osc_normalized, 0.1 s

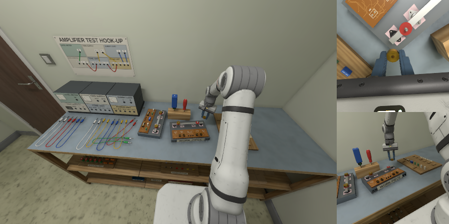R 626 -67 106, 0 0 -100, 51 86 0, 23. Base. Camera 6 157 717, 73 6 -68, 9 -100 0

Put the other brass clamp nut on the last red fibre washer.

[-0.032, 0.083, -0.018, -0.003, -0.002, 0.119, 0.76, 0.000, 0.000, 0.000]
